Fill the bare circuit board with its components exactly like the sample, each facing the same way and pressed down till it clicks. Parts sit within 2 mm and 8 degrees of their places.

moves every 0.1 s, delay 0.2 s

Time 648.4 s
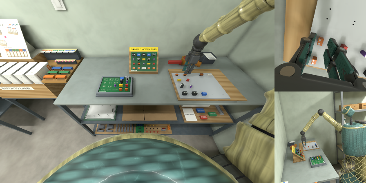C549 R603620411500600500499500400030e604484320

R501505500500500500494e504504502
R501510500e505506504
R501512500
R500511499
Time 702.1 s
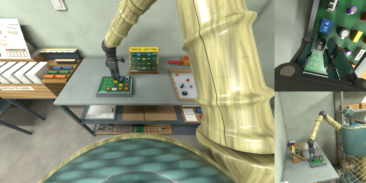C549 R460620396500600500500500400028e526486331

R516485496
R524487494
R533491492e526486493
R541495491500501500500e531486493
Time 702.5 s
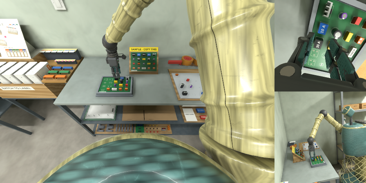C549 R465613395500600500500500400039e532481327

R547498490e533486491
R550499488e534487490
R551499488e535488489
R552499488e535489488
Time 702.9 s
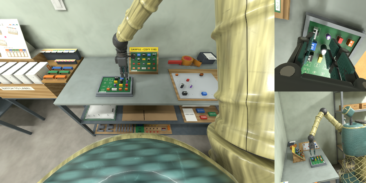C549 R484611391500600500499500400039e546474323

R553499488e535489488
R552499488e535490487
R552499488e535492486
R552499488e535493485
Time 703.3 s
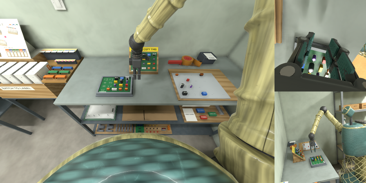C549 R504612386499600500499500400039e558471319

R552499488e534494484
R551498488e534495483
R551498488e534496483
R551499488e533496482
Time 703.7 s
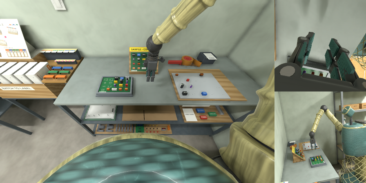C549 R530612379499600500500500400039e579467311

R551499488e533498481
R552499488e533499480
R552498488e533500479
R551499488e532501478
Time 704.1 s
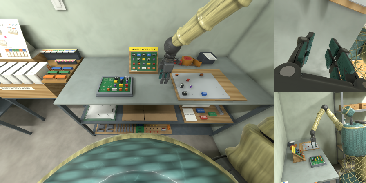C549 R553612374499600500500500400039e595466302

R552498489e531502477
R552498488e530502476
R552498488e530503476
R552499488e529505475
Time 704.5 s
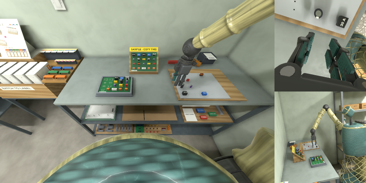C549 R572612369499600500500500400039e607467294

R552499488e527505475
R550498489e525506475
R546498490500501499500e522506477
R542500490e518506481
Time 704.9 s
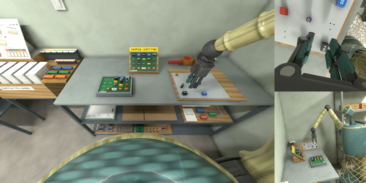C549 R595612363499600500500500400039e621470282

R535502492e512504488
R528505495e503500496
R520508497e499500502
R513510497e500502504
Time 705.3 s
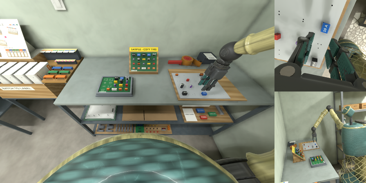C549 R615613359498600500499500400039e631473273

R508510498e501503506
R504509499500500499500e501503507
R501507500e500502506
R499504500
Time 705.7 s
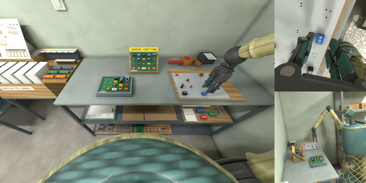C549 R620618358499600500499500400039e632474275

R498501500
hold
hold
hold
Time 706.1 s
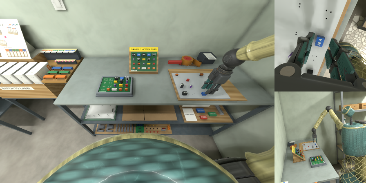C549 R620620358500600500499500400039e632474276

R500505501500500500494
R499511501
R499514501
R499513500e502506510
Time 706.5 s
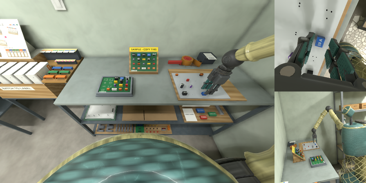C549 R620622358500600500499500400033e631475279

R500510499
R500506499
R499502500
hold
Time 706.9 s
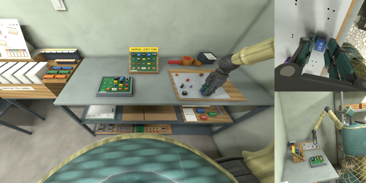C549 R620627358500600500499500400033e632477282

hold
R500499500500500500468
hold
hold
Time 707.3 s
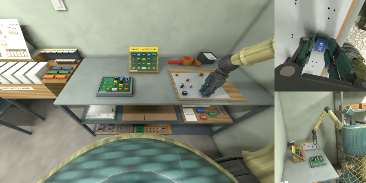C549 R620627358500600500499500400030e632477282

hold
hold
R500499499
hold
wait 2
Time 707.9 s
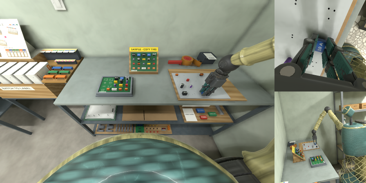C549 R620627358500600500499500400021e632477282

R499495500
R499490500
R499484500
R496479501e499494487
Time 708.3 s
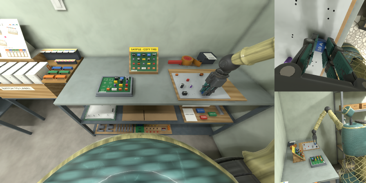C549 R620625358500600500499500400021e631476281

R490476503e496492488
R483476504e491491492
R474479505e487490497
R466483507e483490504
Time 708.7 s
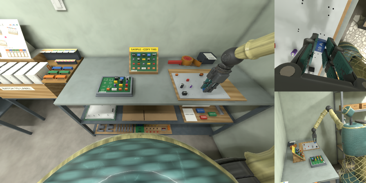C549 R617617359500600500499500400021e630474277

R458489509e479491513
R451495511e476492520
R448499512e473493524
R446500512e471494525
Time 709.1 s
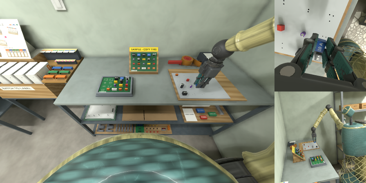C549 R598611363501600500499500400021e619468281

R446500511e470495524
R446500512e470496524
R445500512e469498524
R445500512e468499523
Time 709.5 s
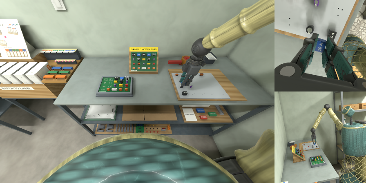C549 R575611368501600500499500400021e604465293

R446500512e468500521
R446499512e468501521
R446500512500499501500e467502520
R446500512e466503519
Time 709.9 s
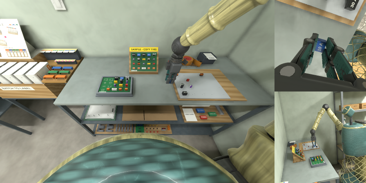C549 R551611373501600500499500400021e588464303

R446500512e466504518
R446499512e466504517
R446500513e466505516
R446500512e466507516
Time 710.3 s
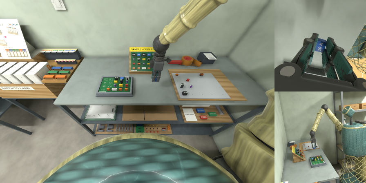C549 R530611378501600499500499400021e576465309

R446500512e466507514
R446500512e465509513
R446500512e465510513
R447500512e466510512
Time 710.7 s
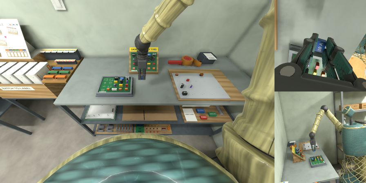C549 R504610384501600499500499400021e556469317

R446499512e466511511
R446500512e466513511
R447500512e466514510
R450500511e467514508
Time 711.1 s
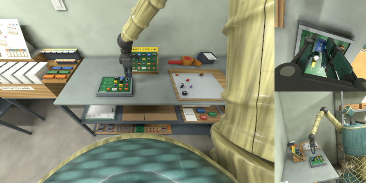C549 R480611389501600499500499400021e540475323

R453500510e469514507
R457500509e473514507
R464502508e477513506
R472503506e482511505
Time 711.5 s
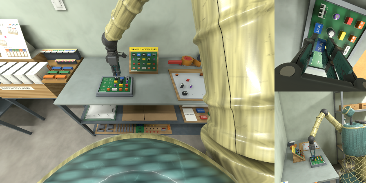C549 R461611393501600499500499400021e528480325

R480504504
R487505503
R493505501
R497504501
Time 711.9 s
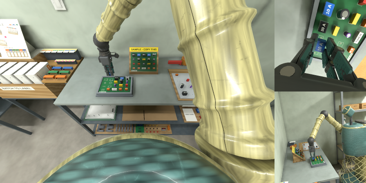C549 R450613396501600499500499400021e520485328

R499503501
R500502500
hold
R501500500
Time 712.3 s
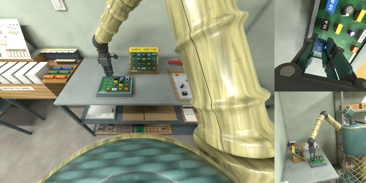C549 R449615396500600500499500400021e517487329

hold
hold
hold
hold
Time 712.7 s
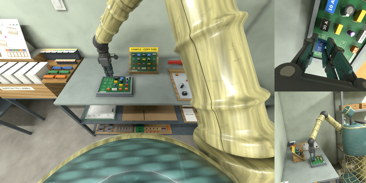C549 R449615396500600500499500400021e518487329

hold
R500505500
R500511499
R500514499
R500512500
R500510500
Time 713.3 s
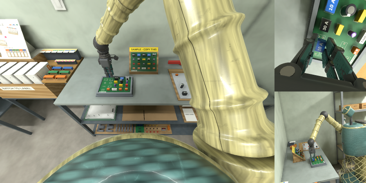C549 R449618396500600500499500400021e516489330

R500508499
R499507499
R499505500e501503503
Re502502502
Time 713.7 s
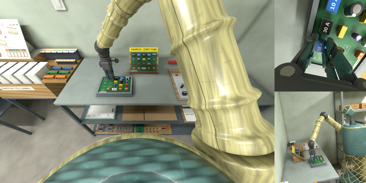C549 R449622396500600500499500400021e515490331

hold
R500499499
hold
hold
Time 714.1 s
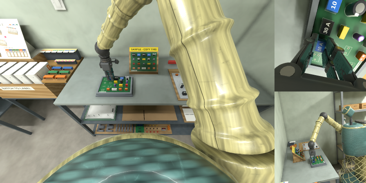C549 R449624396500600500499500400021e515491332

hold
R500504500
R500507500
R500509499
